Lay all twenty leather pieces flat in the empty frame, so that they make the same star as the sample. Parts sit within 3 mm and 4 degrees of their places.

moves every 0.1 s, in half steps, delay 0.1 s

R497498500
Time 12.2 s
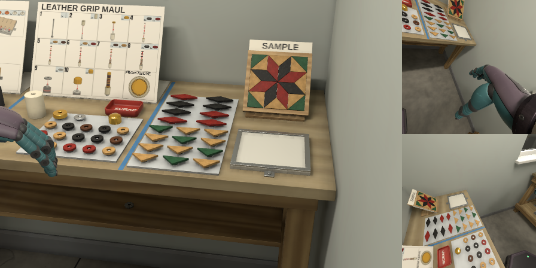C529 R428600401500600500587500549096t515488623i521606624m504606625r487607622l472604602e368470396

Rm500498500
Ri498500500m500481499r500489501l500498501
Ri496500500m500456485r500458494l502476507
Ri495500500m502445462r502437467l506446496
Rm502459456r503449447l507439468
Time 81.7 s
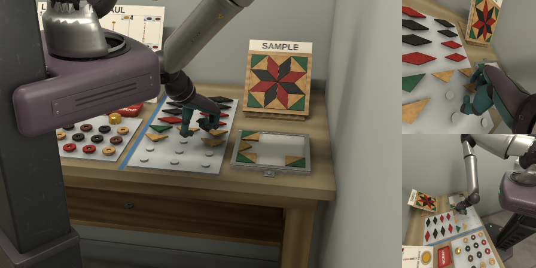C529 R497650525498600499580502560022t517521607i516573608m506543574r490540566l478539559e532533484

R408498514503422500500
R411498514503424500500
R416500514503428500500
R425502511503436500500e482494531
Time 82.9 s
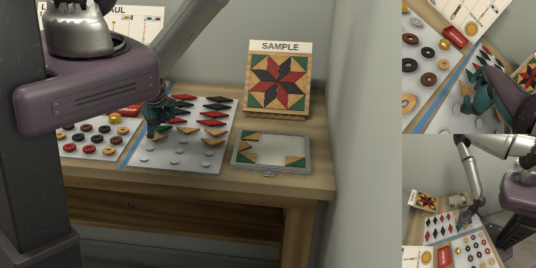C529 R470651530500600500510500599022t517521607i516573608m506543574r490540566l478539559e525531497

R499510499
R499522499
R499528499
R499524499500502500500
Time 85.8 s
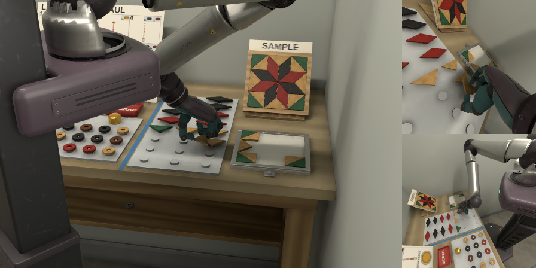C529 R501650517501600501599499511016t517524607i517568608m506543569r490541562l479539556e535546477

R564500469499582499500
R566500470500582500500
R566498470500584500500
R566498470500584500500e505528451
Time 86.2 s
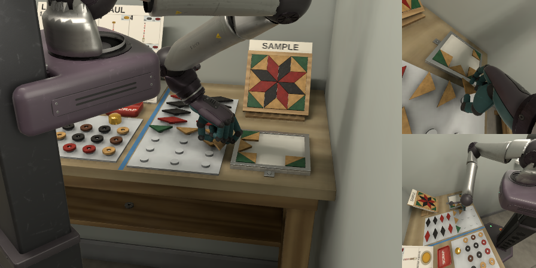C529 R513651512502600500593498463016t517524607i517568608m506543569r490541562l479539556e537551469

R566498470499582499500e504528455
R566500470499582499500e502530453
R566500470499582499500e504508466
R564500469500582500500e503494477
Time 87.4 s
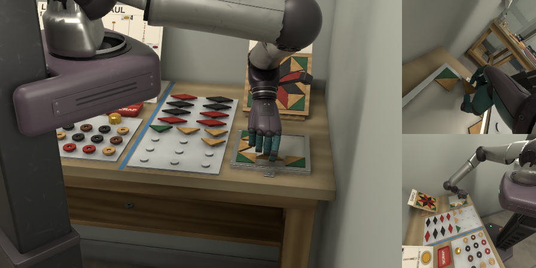C529 R541653500500600497496497400016t517524607i517568608m506543569r490541562l479539556e538559453

hold
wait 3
R497500500
hold
hold
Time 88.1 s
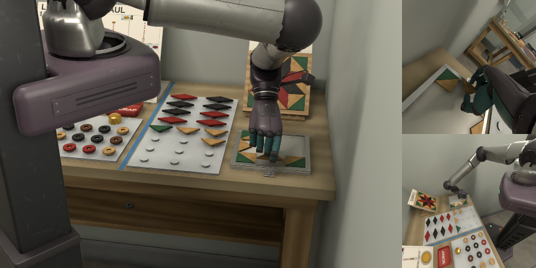C529 R542653500500600498494498400016t517524607i517568608m506543569r490541562l479539556e538559453

R497506500497500500500
R499514501494502500500
R499518501
R499516501496502501500
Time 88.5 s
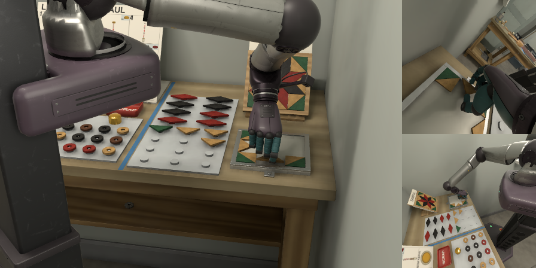C529 R542654500500600496494496400016t517524607i517568608m506543569r490541562l479539556e538560454

R497510500
R499506499i500498499
Ri500499500
Rt500499500i500501500
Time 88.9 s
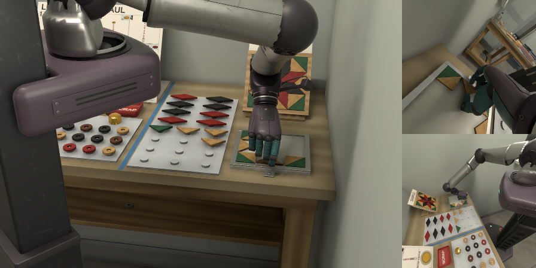C529 R542656500499600494493494400016t517524607i517568608m506543569r490541562l479539556e537561456

Rt500496501i500503500
Ri500503500
Rt500498500i500503500m500500502r500500502l500500501
R499498499l500500502
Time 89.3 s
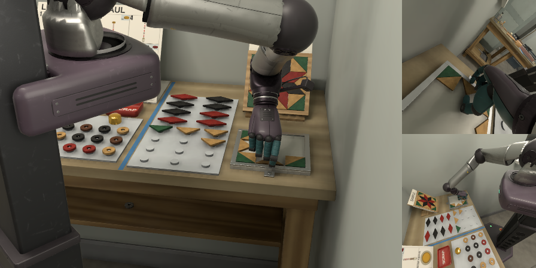C529 R542656500499600494493494400021t517521607i517571608m506543570r490541562l479539556e537561456

R499498496m500500502
R497498494m500500502r500499501
R497500491m500500502r500499501l500500501
Rm500500502r500500502l500500501
R497500494r500500502l500500501
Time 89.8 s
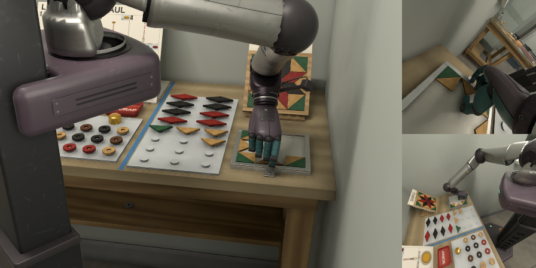C529 R541656500499600494493494400021t517521607i517572608m506543572r490540564l479539558e537561456

Rm500500501
hold
Ri499501500
hold
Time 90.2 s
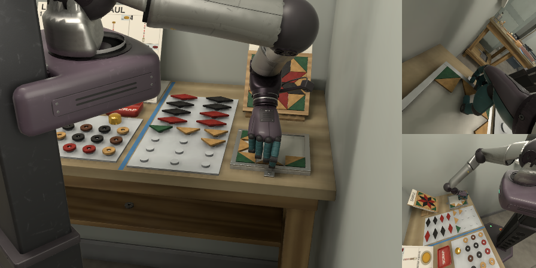C529 R541656499499600494493494400021t517521607i517572608m506543574r490540566l478539559e537561455

hold
R500484500
R497470503
R480462514t499500500e505472511
R458468526500502500500e504466530
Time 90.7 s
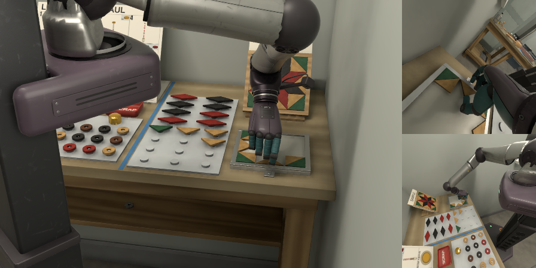C529 R541654500500600494493494400021t517521607i517572608m506543574r490540566l478539559e538560455

R430480542501504499500e500470550
R411490555501506499500l500500501
R397496563503506500500
R393498564501506501500
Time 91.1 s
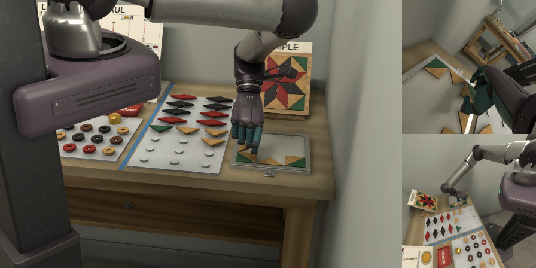C529 R530650507500600495491495401022t516521607i517572608m506543574r490540566l478539559e538555462

R393500564501506501500
R393500564503506500500e477530563
R393500564503506500500
R393498564503506500500
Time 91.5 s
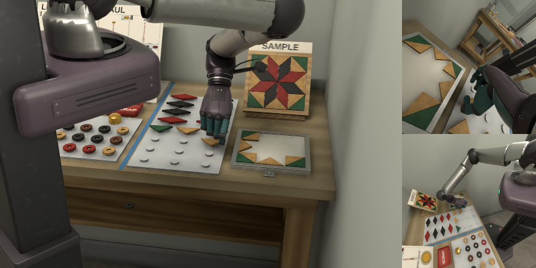C529 R512651519500600496487496401022t516521607i517572608m506543574r490540566l478539560e535559473

R394498566503508500500
R394498566503508500500
R393498564504508502500e458528571
R394500563503506500500e453528570
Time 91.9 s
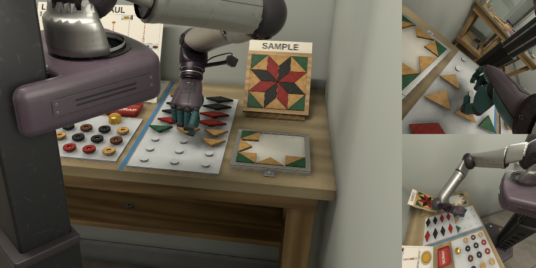C529 R494650530500600497483497401022t516521607i517572608m506543574r490540566l478539560e529563486

R400500560503506500500
R410502553503504500500
R428502541503504500500
R451502527
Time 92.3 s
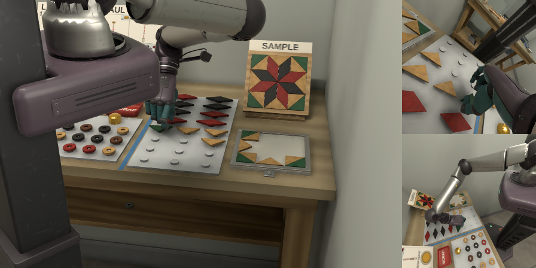C529 R477651541500600498480498402022t516521607i517572608m506543574r490540566l478539560e521567498

R473500515
hold
hold
hold
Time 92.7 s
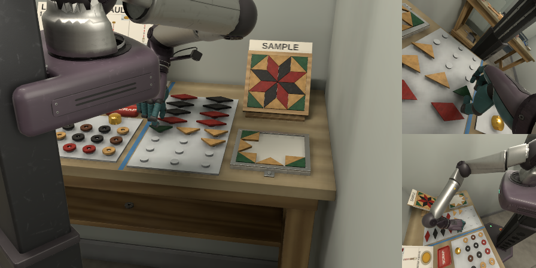C529 R472651544500600499479499402022t516521607i517572608m506543574r490540566l478539560e517568502

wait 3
R500500494
hold
hold
R500498497
hold
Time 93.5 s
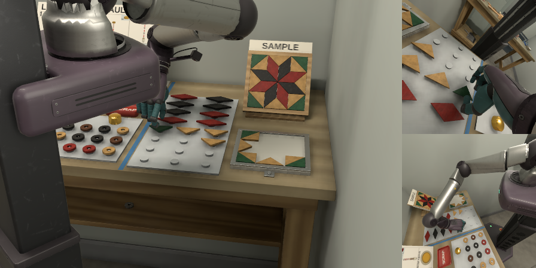C529 R472651543500600499479499402022t516521607i517572608m506543574r490540566l478539560e517568502

hold
R501510499
R503522497503502500500
R502528496
R502524496
R503514497
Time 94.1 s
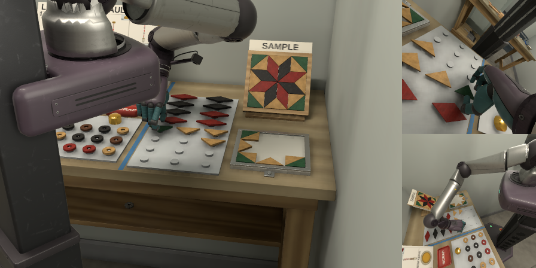C529 R473654543500600500478500402022t516521607i517572608m506543574r490540566l478539560e517570502

Rt501505500i501495500
R500502497
Ri501495500
Rt500502500i500497500
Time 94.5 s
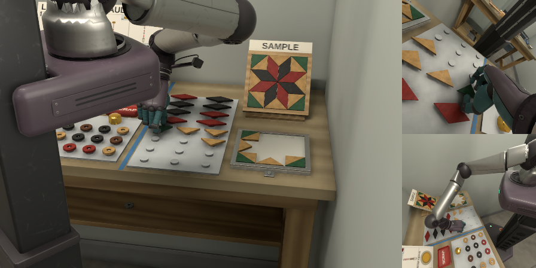C529 R473656543500600500478500402016t517524607i517569608m506543574r490540566l478539560e517570502

Rt500499499i500498499r500500499l501500499
Rm500500498r500500498l501500498
R500498497t500501499i501497499m500500497r500500497l501500497
R500488497t500502499r500500497
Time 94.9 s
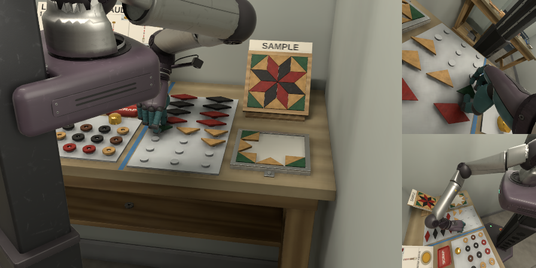C529 R473656543500600500478500402017t517524607i517567608m506543574r490540565l479539559e517570502

R503476497500496500500i500498500m500500497l500500498
R520468495500484500500r500501498
R543466492500470500500i500497499
R571476487500450500500e519468490
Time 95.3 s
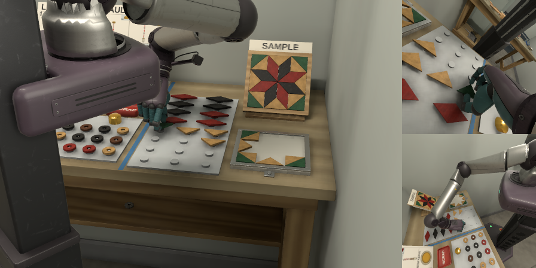C529 R474653543500600500481500402016t517524606i517568608m506543570r490540562l479539556e518569502

R592486484500434500500
R605494482497424500500
R611496482499420499500
R611498482499420499500
